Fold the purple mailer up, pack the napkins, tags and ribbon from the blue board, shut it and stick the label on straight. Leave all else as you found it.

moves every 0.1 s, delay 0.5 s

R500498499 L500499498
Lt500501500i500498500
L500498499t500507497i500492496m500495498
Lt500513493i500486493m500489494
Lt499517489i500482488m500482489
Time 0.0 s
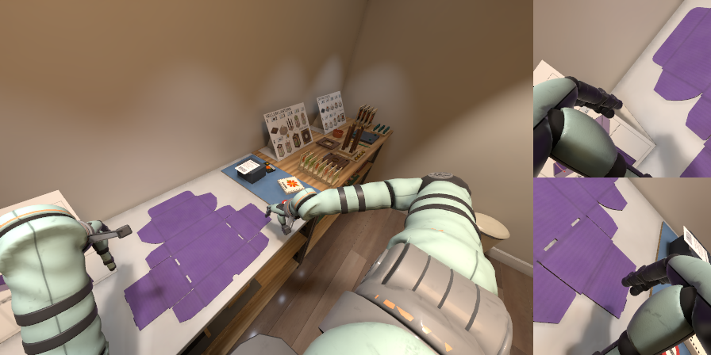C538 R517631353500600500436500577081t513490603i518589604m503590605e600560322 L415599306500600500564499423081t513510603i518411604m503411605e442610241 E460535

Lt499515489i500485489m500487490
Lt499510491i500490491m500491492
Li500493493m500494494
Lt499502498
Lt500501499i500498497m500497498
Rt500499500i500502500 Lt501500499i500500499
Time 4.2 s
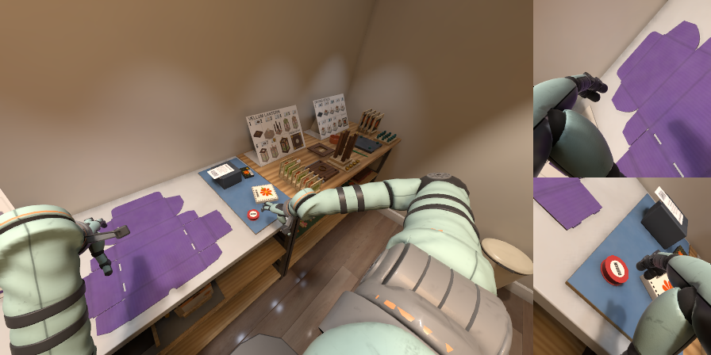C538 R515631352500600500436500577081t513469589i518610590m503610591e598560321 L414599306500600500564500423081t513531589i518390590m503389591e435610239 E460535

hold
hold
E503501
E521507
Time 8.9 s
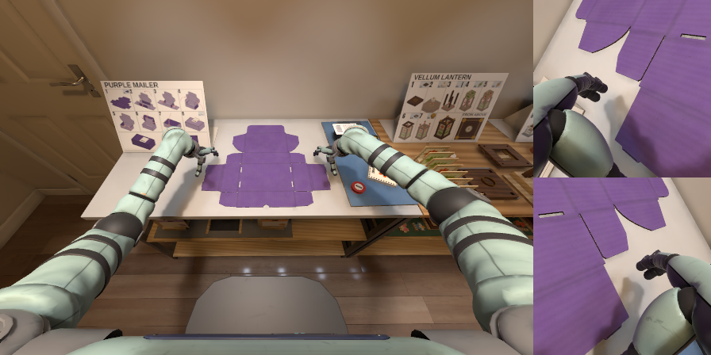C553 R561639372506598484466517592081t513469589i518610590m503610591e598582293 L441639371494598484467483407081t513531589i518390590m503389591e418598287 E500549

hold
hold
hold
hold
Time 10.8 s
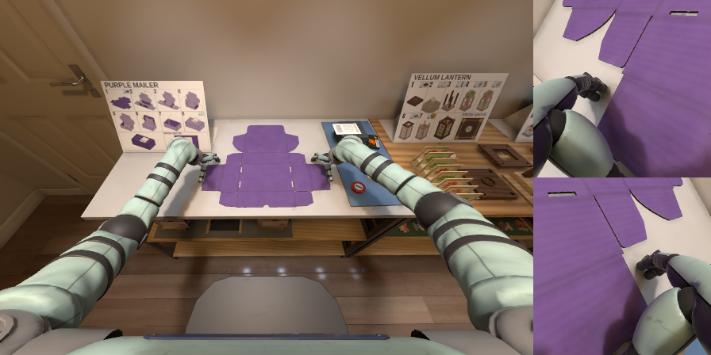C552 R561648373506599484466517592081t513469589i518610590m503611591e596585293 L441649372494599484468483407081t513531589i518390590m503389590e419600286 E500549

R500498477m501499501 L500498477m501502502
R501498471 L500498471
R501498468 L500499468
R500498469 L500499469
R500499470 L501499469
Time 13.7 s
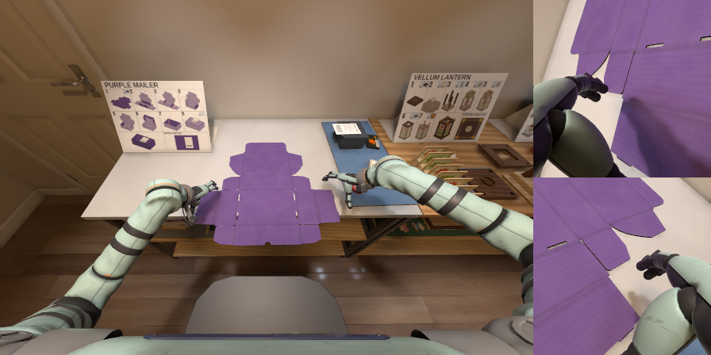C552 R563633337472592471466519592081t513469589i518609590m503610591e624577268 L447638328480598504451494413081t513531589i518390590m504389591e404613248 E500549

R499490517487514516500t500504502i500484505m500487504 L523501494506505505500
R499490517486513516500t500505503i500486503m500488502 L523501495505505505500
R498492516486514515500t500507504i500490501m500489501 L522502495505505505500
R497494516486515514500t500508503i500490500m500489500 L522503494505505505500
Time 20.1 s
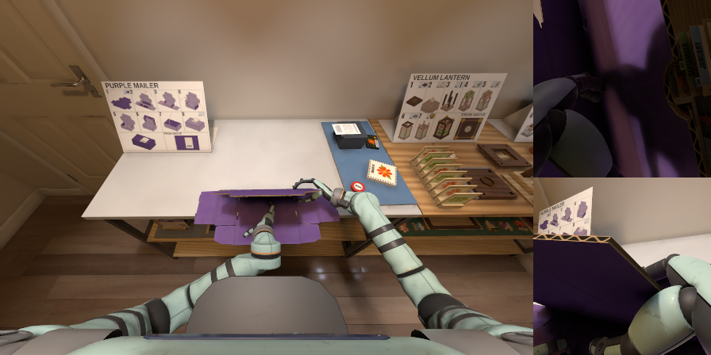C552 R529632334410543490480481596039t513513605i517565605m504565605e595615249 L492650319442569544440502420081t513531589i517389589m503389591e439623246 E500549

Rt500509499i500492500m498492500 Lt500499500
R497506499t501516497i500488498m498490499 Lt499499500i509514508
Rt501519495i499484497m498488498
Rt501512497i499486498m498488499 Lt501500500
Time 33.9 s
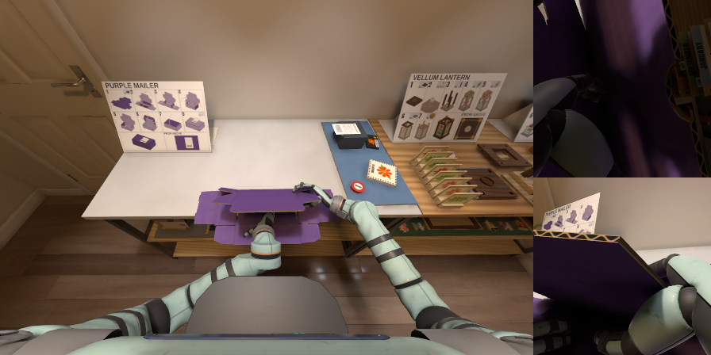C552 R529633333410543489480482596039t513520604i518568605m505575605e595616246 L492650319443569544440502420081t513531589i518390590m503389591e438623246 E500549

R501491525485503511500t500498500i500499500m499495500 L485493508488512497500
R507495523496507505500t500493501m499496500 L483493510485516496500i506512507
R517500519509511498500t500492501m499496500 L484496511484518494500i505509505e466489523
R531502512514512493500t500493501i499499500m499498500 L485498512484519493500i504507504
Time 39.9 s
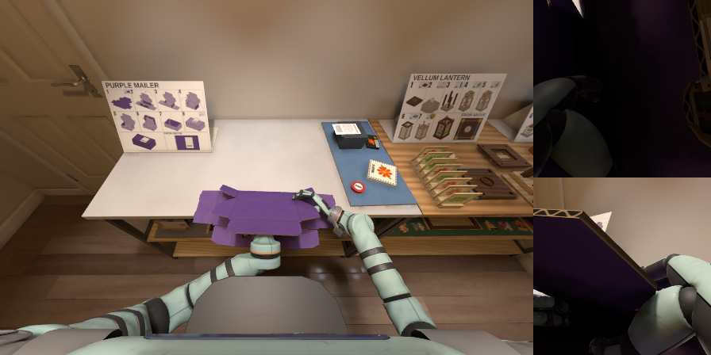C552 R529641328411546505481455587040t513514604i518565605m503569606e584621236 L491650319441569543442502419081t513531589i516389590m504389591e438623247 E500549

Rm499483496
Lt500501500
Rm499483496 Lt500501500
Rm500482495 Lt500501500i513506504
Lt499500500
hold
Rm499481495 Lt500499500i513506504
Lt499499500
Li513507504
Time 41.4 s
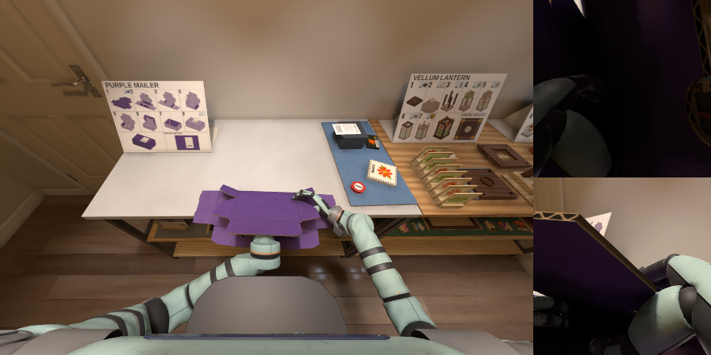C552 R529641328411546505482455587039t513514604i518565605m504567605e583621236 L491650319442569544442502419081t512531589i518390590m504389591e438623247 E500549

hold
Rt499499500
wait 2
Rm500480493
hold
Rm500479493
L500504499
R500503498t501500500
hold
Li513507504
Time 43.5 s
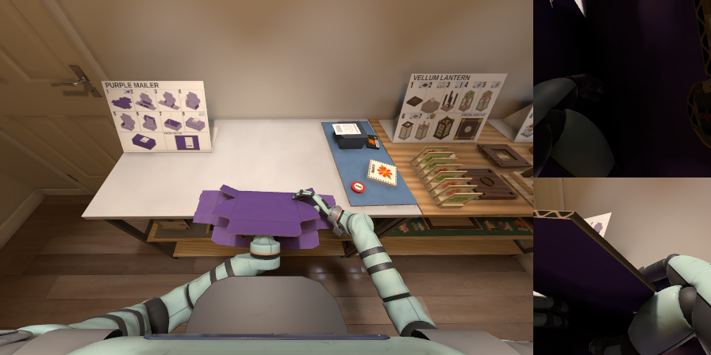C552 R529640328411546505482455587039t513514604i518565605m504565605e584621236 L491650319442569544442503419081t512532589i518390590m504389591e438623247 E500549

hold
hold
Li513506504
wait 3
Lt500499500
hold
hold
Lt501500500
hold
Li513506503
hold
Rt499500500
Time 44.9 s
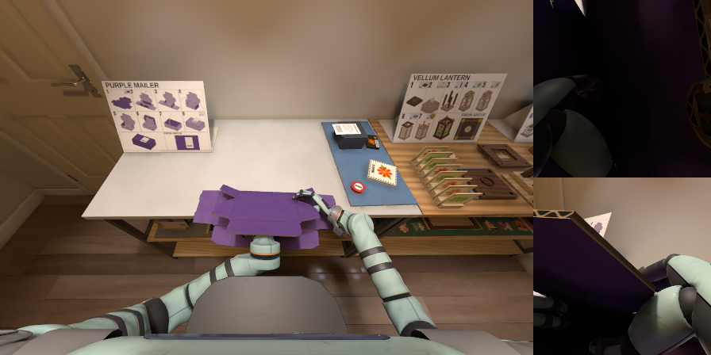C552 R529640328411546505482455587039t513514604i518565605m504565605e584621236 L491650319442569544442503419081t512531589i518390590m504389591e438623247 E500549

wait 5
Rt501500500
hold
hold
Lt501501500
hold
hold
hold
Lt499500500
hold
hold
hold
Lt501500500
hold
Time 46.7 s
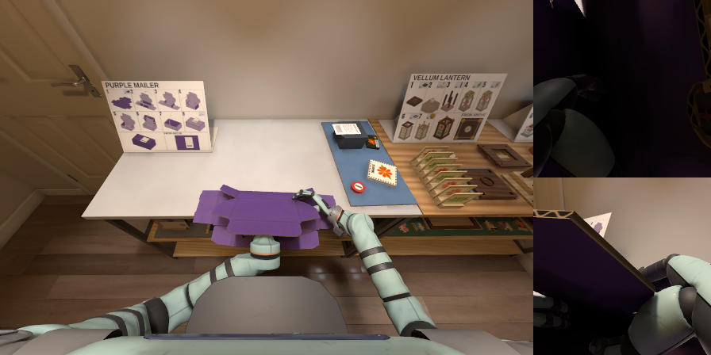C552 R529640328411546505482455587039t513514604i518565605m504565605e584621236 L491650319442569544442503419081t511531589i518390590m504389591e438623247 E500549

Lt499500500
hold
Lt499499500
Lt501500500
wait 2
Lt501500500
Lt499500500
hold
Lt500500499
R500499501494499499500t500494500i500505500m499484495 Lt502500500
R500489507485499499500t500493500i500506500m499485495 Li513505503
R501482512479498500500t500493500m499487495 Lt501500500
R501479515478498503500t500495500m500492497
R501480516478498505500m500497499
R501482516479498508500m501500500
R500485517480498510500t501500500m500502501
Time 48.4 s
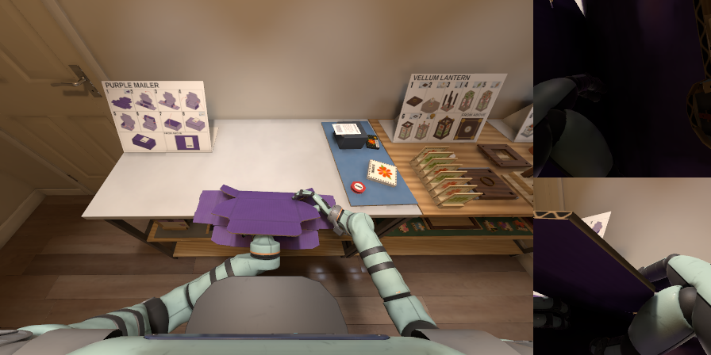C552 R529640329411546503481457588039t513513604i518565605m503564605e585621237 L491650319442569544442503419081t512531589i518390590m504389591e438623247 E500549

R500487518481499510500m500505501
R500489520482500510500t500502500m500507502 L496501501494504502500
R501490524483502510500t500503500m501511502 L490495505490510499500
R505493525490505508500m501510502 L486492509486515496500e470493517
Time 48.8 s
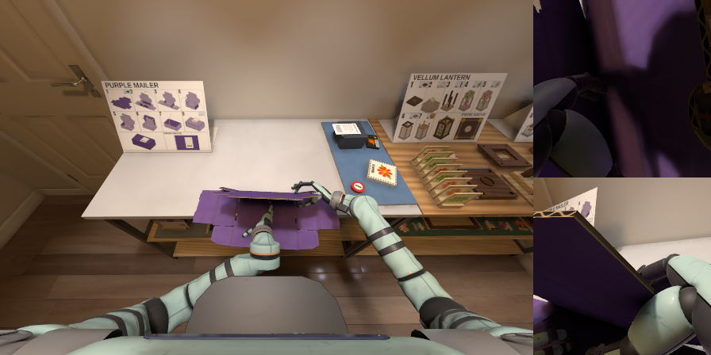C552 R529631335409539485479489597045t512505604i518570605m502556602e597613252 L491650319442569544441503419081t512531589i518390590m504389591e438623247 E500549

R513498522502509502500m501507501 L486494511484518494500
R523501516511511496500 L486497511484520493500i504505502
R536502508514511492500 L487498511484520493500i502504502
R542506508512507490500 L488499512484519493500i499504502
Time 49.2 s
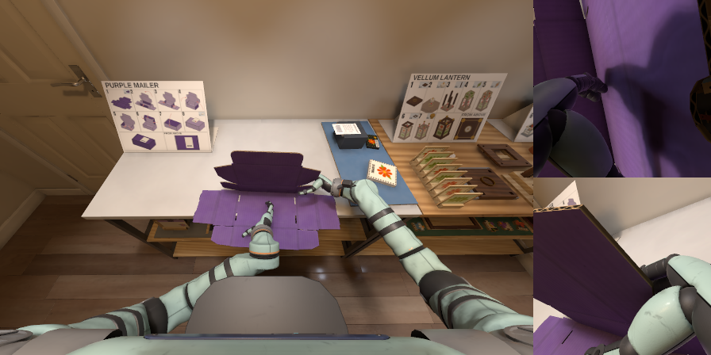C552 R529625343405518475478513597047t513506604i518570605m502561604e597609263 L490649320445571544438500421081t513531589i520390590m504389591e434623248 E500549

R539515517507499488500 L489500513484519493500i498503502
R523522527503492487500 L489501514484520492500i497502502
R498525533502487488500 L490501515484519491500i496501501
R484519527501488491500 L490501515485518491500i496500501
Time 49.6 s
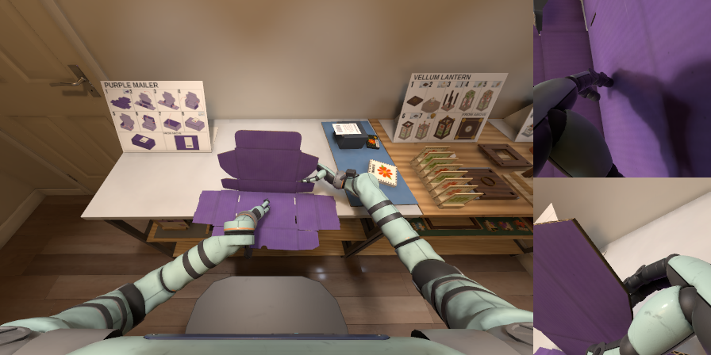C552 R537625352402518489490508599050t513508605i518570605m503570605e597610261 L486648324465585540419494442081t513531589i528391590m504389591e418617257 E500549

R488507512500494495500 L491502515485519491500i496499500
L494503511488515492500i496499500
R500498497 L498507505494507496500i498499500
L501508500i497499499
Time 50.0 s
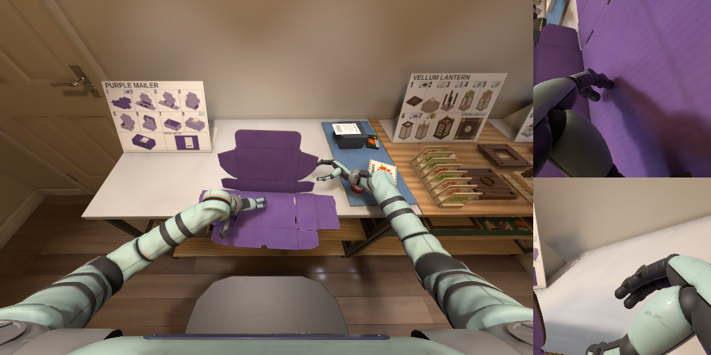C552 R551632360406533489488500599050t513508605i518570605m503570605e596606270 L482648329483594528406493466081t513531589i526393591m504389591e408608268 E500549

L500506499i497500499
R499500500500500500500
L500506500i498500500m501501501
Li498500500m501502502
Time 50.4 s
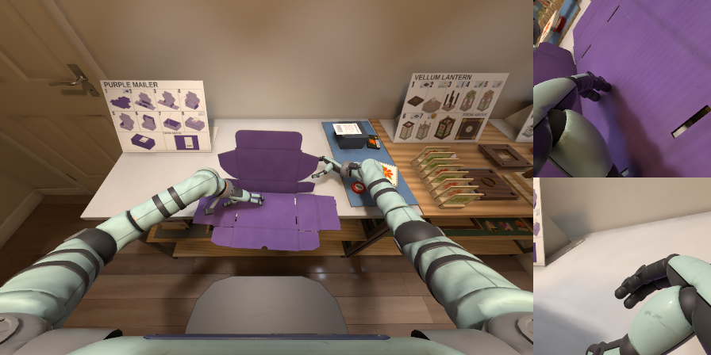C553 R547637366411541479477500597050t513508605i518570605m503570605e589600282 L480651334501600509400501494081t513531589i521391591m504389591e407599279 E500549

Lt501499501i498500500
hold
R501499500 Lm500503502
Lm500503503
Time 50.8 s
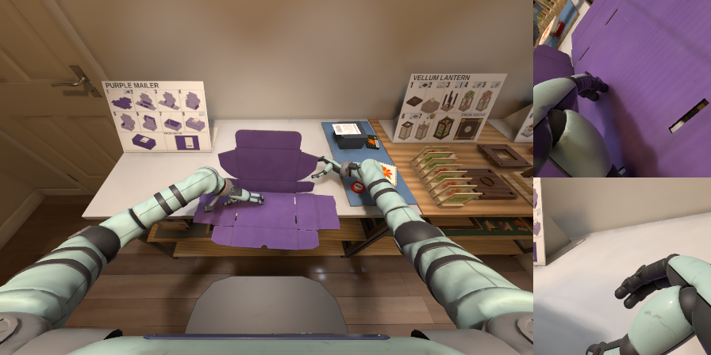C552 R547638366411541479477500597050t513508605i518570605m503570605e588600284 L480652335501600509400502494081t512532588i519390589m503388590e407599280 E500549

R500499501 Lt500499502i499501501
hold
Lm500503503
R499499498 Lm500504503
R493501489500498500500 Li500501501
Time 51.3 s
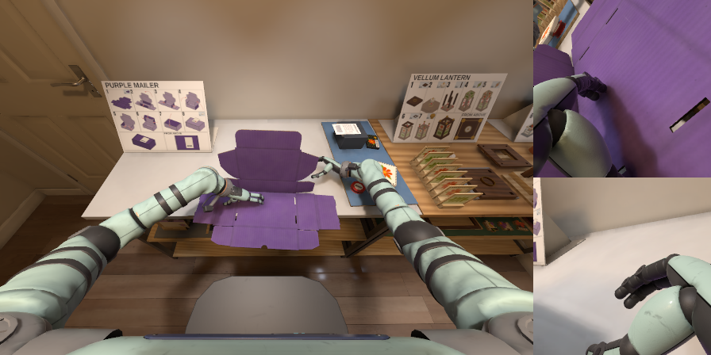C552 R547638366411541479477500597050t513508605i518570605m503570605e588600284 L480652335501600509400502494081t513532588i517390589m504388589e407599280 E500549

R486503478500496500500
R485502473500500501500
R489501471500505501500 Lm500504504
R494500471500511502500 Lt500498502i500501501
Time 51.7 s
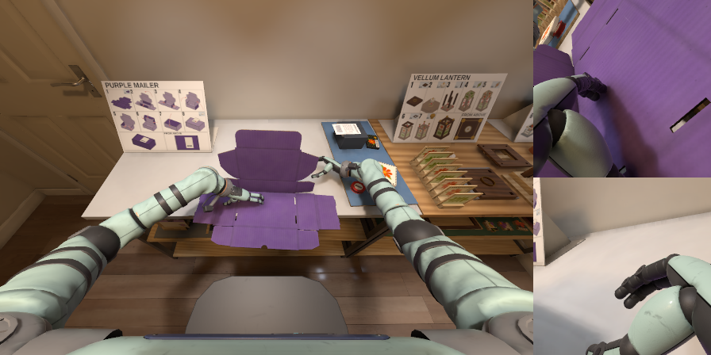C552 R547638367411541479477500597050t513508605i518570605m503570605e588600284 L480651335501600509400502494081t513532588i517390589m503388590e407599280 E500549

R495499472500515503500 Lm500505504
R488498474500515505500
R481499477499512506500 Li501501500
R478500484500509504500t502493501
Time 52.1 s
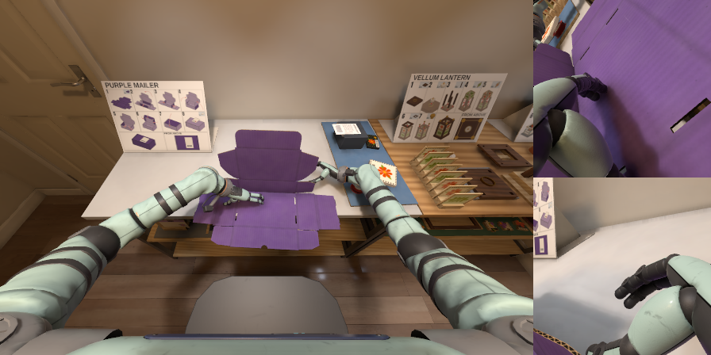C552 R542639359412541478476500597049t513508605i518570605m503570605e591606276 L480651335501600509400502494081t513532588i517390590m504388590e407599280 E500549

R478501490500507502500t502489501 Lt503498502m497506504
R478502492500507501500t503487501 Lm496507505
R479501493500507500500t503485501 Lt504498503i499500501m496508505
R486501495500505500500t502486500e497502493 Lm495508505
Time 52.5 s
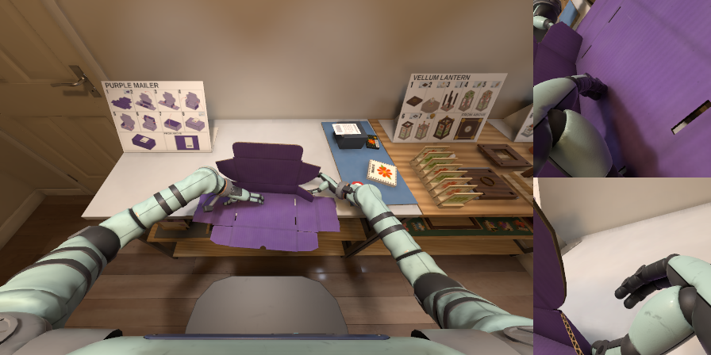C552 R538639346407537498497500600042t511515604i518570605m503570605e594614252 L480651335502600509400502495081t511531588i518390590m507388590e406599280 E500549

R493500497t502487499 Lt505498503i498501501m495509505
Lm494510505
Lt506498503m494510505
Ri500499500m500499500
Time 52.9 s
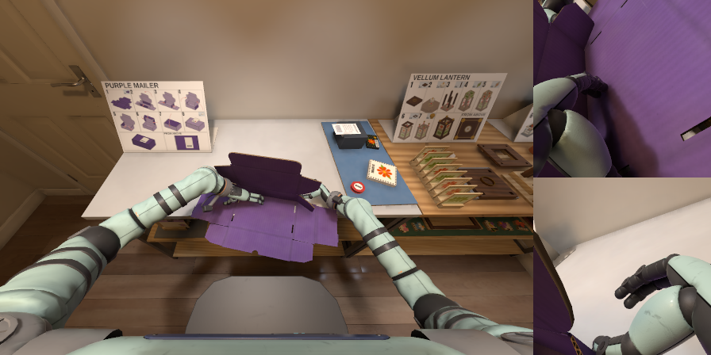C552 R530639343406534508509500600044t512514605i518570605m503570605e592617246 L480651335502600509400503496081t511531588i519390589m507387590e407599280 E500549

R498500500500502500500t500503500i500493500m500493500 Lt506498503
R496500502500504500500t499510500i500488500m500488500 Lt506498503m495510506
R494500503500505499500i500488500m500488500 Lt507498503
R494500504500505500500t499510500i500488500m500488500 Li499502502m497510506
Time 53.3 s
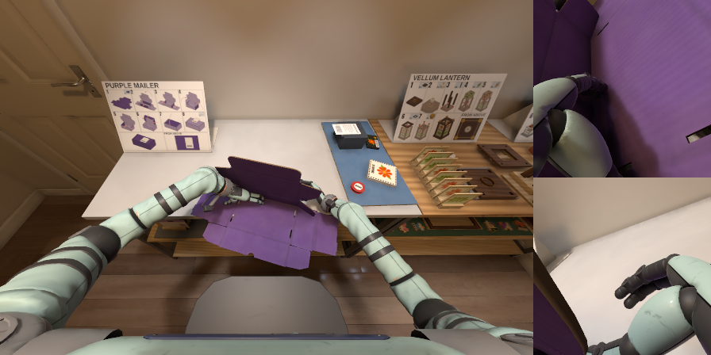C552 R528639342407534511511500599051t513507605i518570605m503570605e592617246 L480651335502600509400503496081t511531588i518389589m505387590e407599280 E500549

R495500505500505500500t500511500i500494500m500495500 Li499502501m498510505
R496500505499505499500t500510500i500494500m500495500
R495500504500505500500t501505499i500495499m500497499 Lm499510505
R493500504500505500500t501512496i500489497m500493498
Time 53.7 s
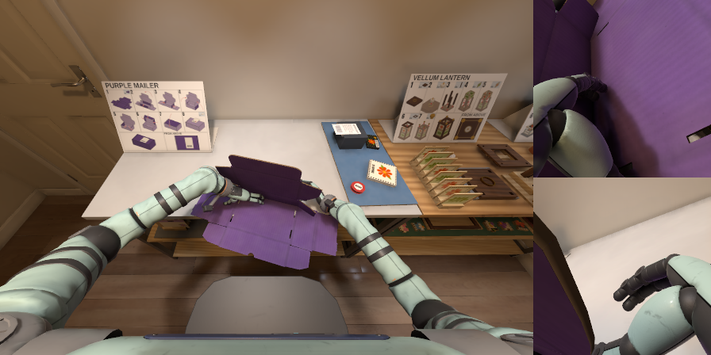C552 R527639343407534514515500599037t513512605i518562605m503562605e590618245 L480651335502600509400502496081t511532589i518390589m502389590e407599280 E500549

R493500504t502518493i499486495m500492497 L499507498499499500500t506497503i501500501
Rt501514495i500490496m500495498 Lt505497502
Rt499491503i500508503m500504502 Li502500500m504508504
Rm500506502 Lm505507504
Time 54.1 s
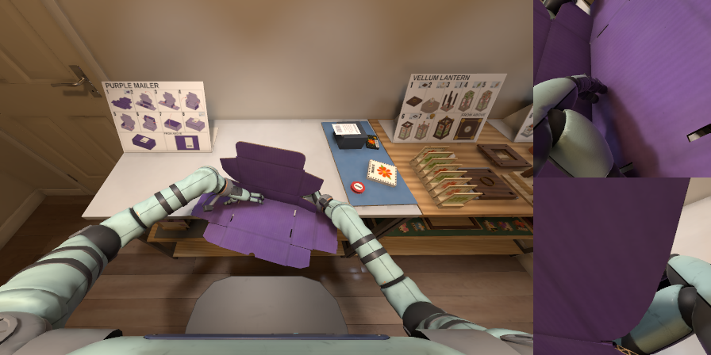C552 R525639345408534520522500598017t512524605i518553606m503554605e585620244 L480651335501600509400502495081t513532589i516391590m500390591e407599280 E500549

Rt500487504i500507502m500505502
Rt500490502 Lt503497503m506507504
Rt500493502 Li501499499m506506504
Lt502496503m505506504
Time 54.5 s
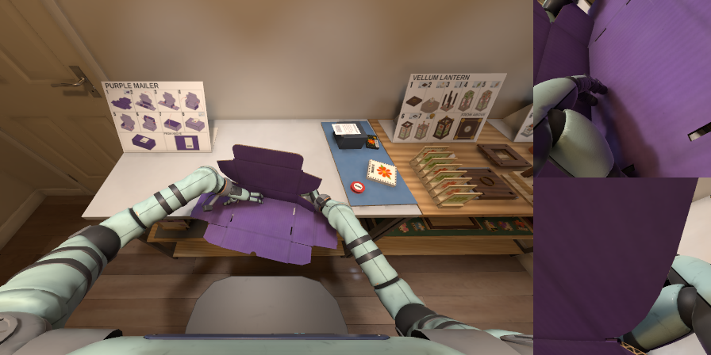C552 R525639346409534523524500597000t513536601i517544603m503546603e583621244 L480651335502600509400502495081t514532589i517391591m498391591e407599280 E500549

Lt502496504m506506504
Rt501499500 Lt501496504
Rt501501499 Lm507505504
Rt501502499 Li499500500
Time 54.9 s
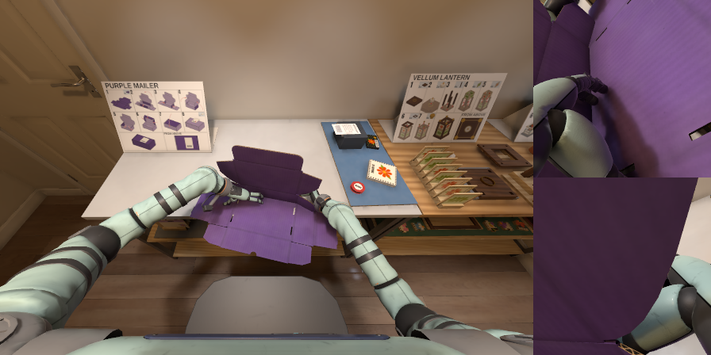C552 R525639345409534523524500597014t513525605i518552605m503552605e583621244 L480651335502600509400502494081t515532588i518391590m499391591e406599280 E500549

Ri500501500 Lm508505504
R496500499t501494499i500506500m500506500 Lt501496504
R497499497500499499500t501486499i500512500m500512500 Lm509505503
R499499495500498499500t500478498i500516500m500513500
R501499495500498500500t500477498i500514500m500513500
R502499495500497500500t500481498i500508500 Lm506506504
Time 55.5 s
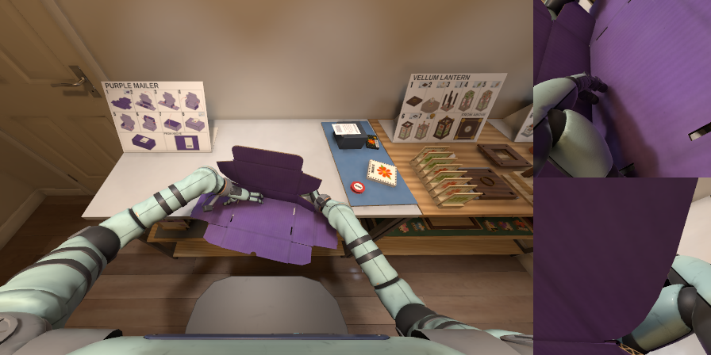C552 R525639345409534523524500597014t513525605i518552605m503552605e583621244 L480651335502600509400502494081t514532588i518390589m500390591e406599280 E500549

R503500495500497500500t500485498m500505500 Lt501495505
R503500495500497500500t500490498 Lm503507504
R504499494500496500500t498494499 Lm501507504
R509499496500492500500t497496499 Lm499507504
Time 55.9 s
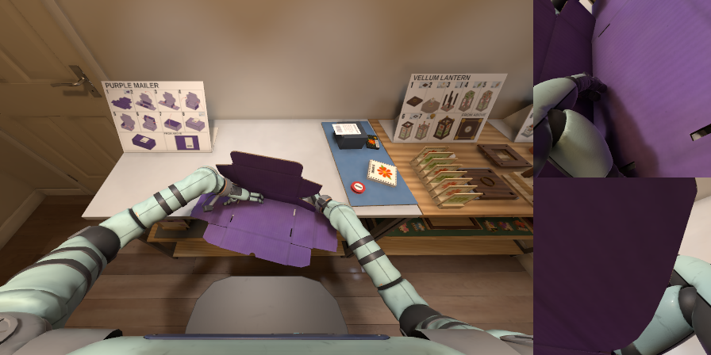C552 R525639344408534520522500598042t514511604i518567605m503565605e586620244 L480652335502600509400502494081t513532588i517390589m506389591e407599280 E500549

R516499500500487500500
R527497505500488499500t498500500 Lm497508504
R535494508501492497500t499506501 Lm497508505
R537493508502494493500t500509502 Lm496508505
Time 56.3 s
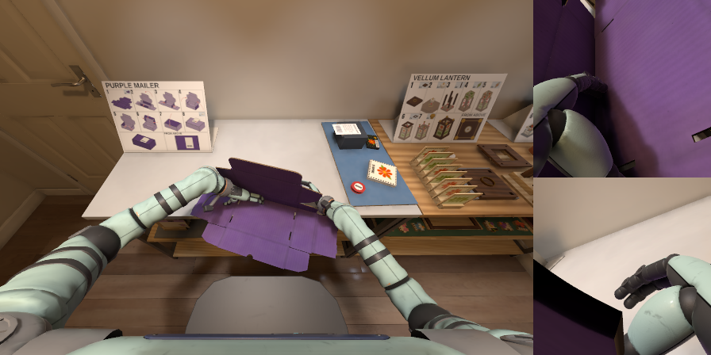C552 R527639341407534516517500599055t515502603i518570605m503570605e591618244 L480652335502600509400502495081t512531589i519390589m510388590e407599280 E500549

R536493506503494489500 Lm495508505
R525494504502495491500 L499506500
R509497502 Lm494509505
R501499501 Lt503495504m496509505
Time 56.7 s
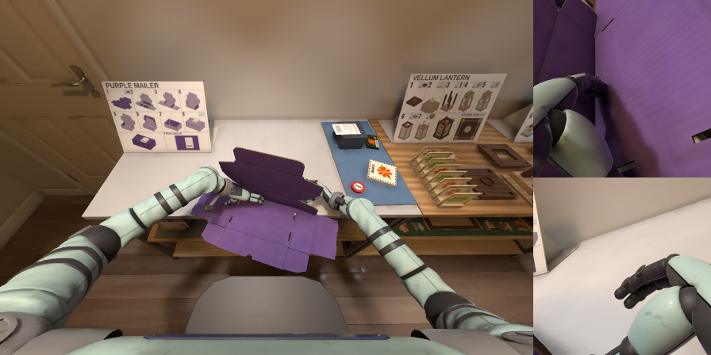C552 R537638343407536501501499600056t512501603i518570605m503570605e600612250 L480652335502600509400502495081t512531589i519390589m509389590e407599280 E500549

Lm495509505
Lm495509505
hold
Lm494509505
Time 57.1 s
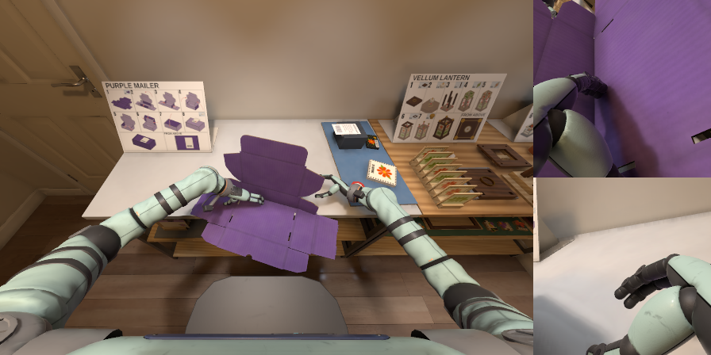C552 R548636344412547496494497600049t513508604i518570605m503570605e606608253 L480651335502600509400502496081t512531589i518390589m507389590e407599281 E500549

R499500500 Lm494509505
Lt503495505
Lm495509505
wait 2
R502499517499496500500
R505498534498492501500
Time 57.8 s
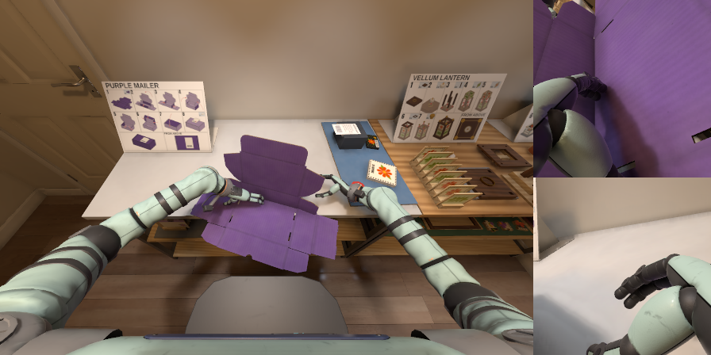C552 R548637344412547496494497600049t513508604i518570605m503570605e606608253 L480652335502600509400502496081t513531588i517390589m504389591e407599281 E500549

R504498541498491502500 L499506503500495500500
R500500540498492502500 L498506505500491500500m498508505
R493502537498494502500 L498506505499490500500
R488504532499496502500 L497506505499490500500m498508505
R490503519 L497506504500490500500
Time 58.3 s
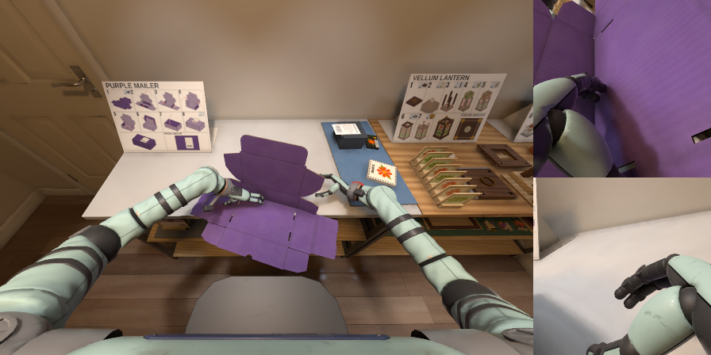C552 R549637349412546492490498599049t513508604i518570605m503570605e602606263 L480651335502600509400502496081t512531589i517390589m502390591e407599281 E500549

L497506505500490500500t503495504
L497506505500490500500t504495504
L497506505500490500500
R500499500500500500500 L497506505500490500500m496509504
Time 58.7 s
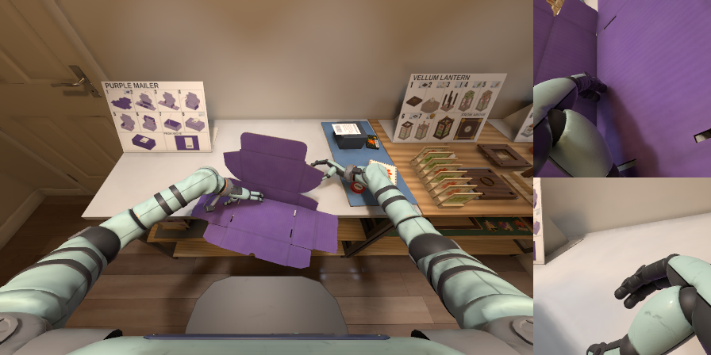C552 R548637365411541480478500598049t513508604i518570605m503570605e589599285 L480651337501600509401502485081t513531589i517390589m503389591e407599280 E500549

L496506505500490500500m495509504
L496506503499493500500
L497506501
L498506500500498500500
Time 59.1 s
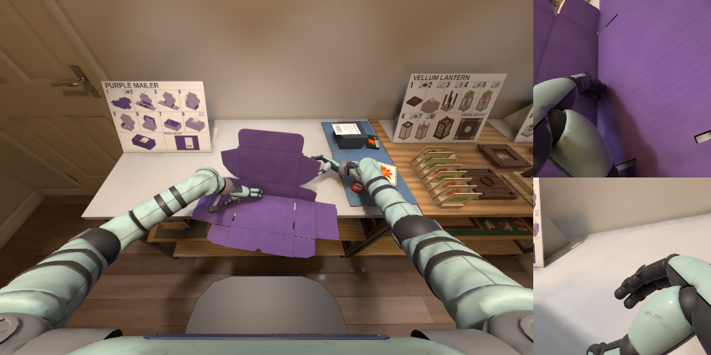C552 R546638368411541479477500597049t513508604i518570605m503570605e587598287 L479651339500600509404502473081t512531589i517390589m505389591e407600279 E500549

hold
hold
L497499498t502494505i500503503m498507505
L499492497499500500500t501494505i500505505m499506505
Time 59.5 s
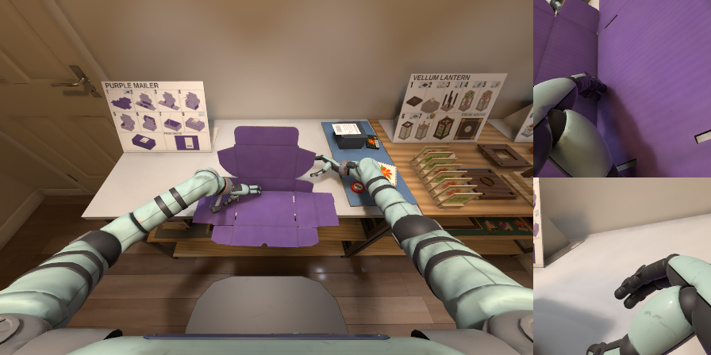C552 R546638368411541479477500597049t513508604i518570605m503570605e587598287 L479651340499600508407502464081t513531589i517390589m504389591e407601278 E500549

L510491494497507500500t500496504m501504504
L521493491495515501500i500505504m502504504
L525493491494518501500i500506504m501504503
L525494491494518500500t499499501
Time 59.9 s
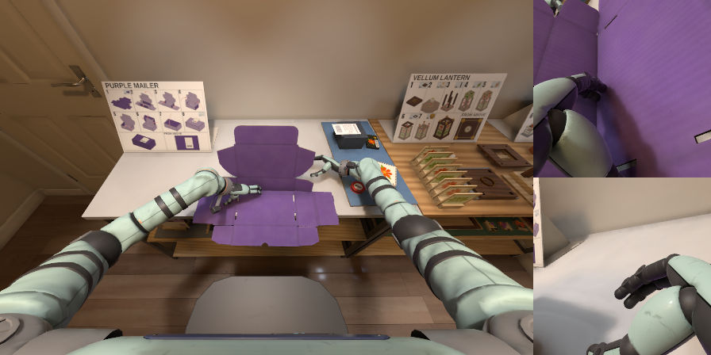C552 R546638368411541479477500597049t513508604i518570605m503570605e587598287 L479651341499600509407502464081t513531589i517390589m504390591e407601278 E500549

L520498493495516500500t500498502
L515503495496512500500t500496502
L508509496497507500500i500503502m500502501
L502513497t500489505i500509504m501505502
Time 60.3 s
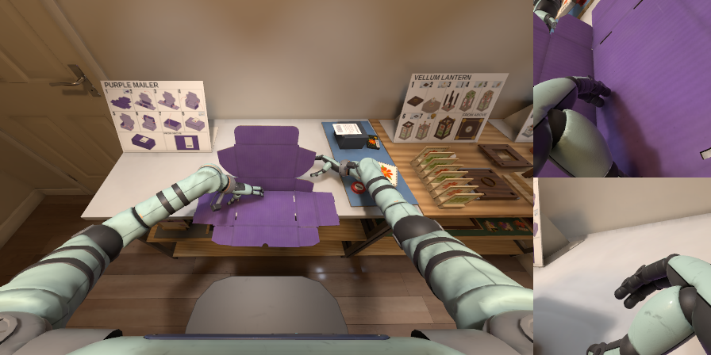C553 R546638368411541479477500597049t513508604i518570605m503570605e588598285 L485649337498600503402499479081t513526594i517395594m503397597e411598284 E500549

L500513497t500484507i500513505m501506503
Lt500488505i500509503m502505503
Lt501491504i500506502m502504503
Lt501493503i500504502m502503503
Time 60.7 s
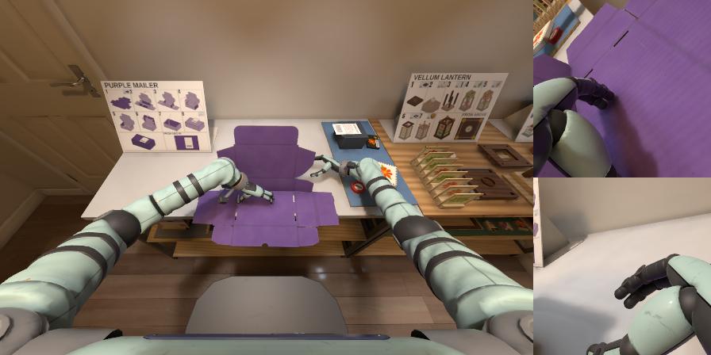C553 R546638368411541479477500597049t513508604i518570605m503570605e588598285 L492649334499600497400499499081t513524596i517399597m503399598e417596288 E500549

R499500499 Lt500495502i500502501m502502503
R494501491500497500500 Lt500495502i500501501m502501503
R488502483500494500500 Lt500497501m502501502
R487502480499495500500 L500512498t500499501i500499500m502500502
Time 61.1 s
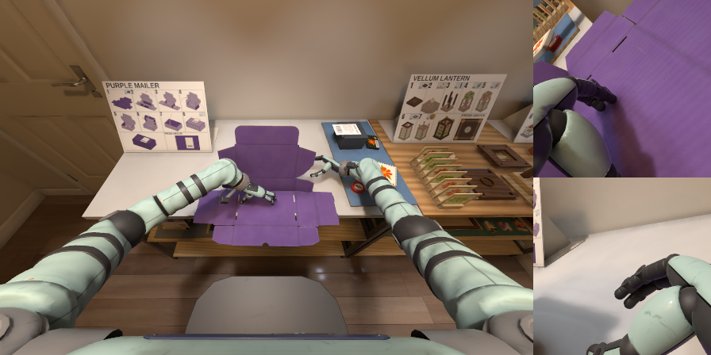C552 R546638369411541479477500597049t513508604i518570605m503570605e588598287 L494649335501600497400501501081t512520598i517404599m501401597e419597289 E500549

R490501479499499501500 Lt500499500
R495500480500506502500 Lt500501499i500499499
R499498481500512502500e519515462 Li500499499m502499502
R497497480500513503500e517513462 Lt500501499i500498499
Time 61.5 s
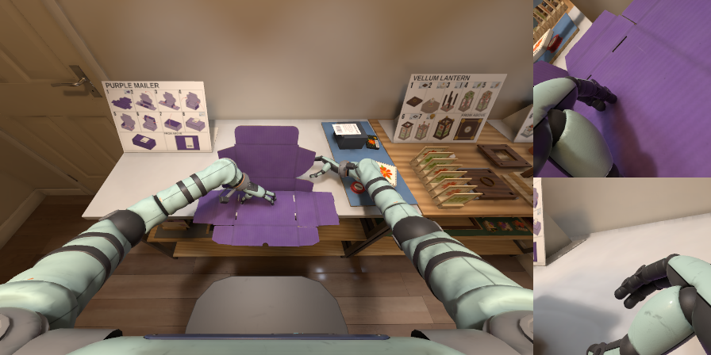C552 R544639366412541477474500597049t513508604i518570605m503570605e589600284 L494649335501600497400501501081t513520598i517403599m501401597e419597289 E500549

R492497479500511504500 Lt500499501i500499500
R487498481499510504500t501498500 Lt500495503i500502501m502501503
R484499484499509504500 Li500504502
R483501489500507503500t502497500 Li500503501
